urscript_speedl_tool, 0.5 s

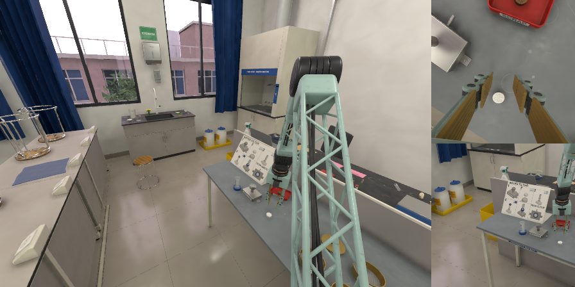R 371 765 761, 1 100 2, 85 0 -53, 47. Camera 829, 0 41 91, 100 0 0

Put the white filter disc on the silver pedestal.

speedl(in_tool([-0.100, -0.008, 0.013, 0.00, 0.00, -0.05]), a=5)
rq_move(187)
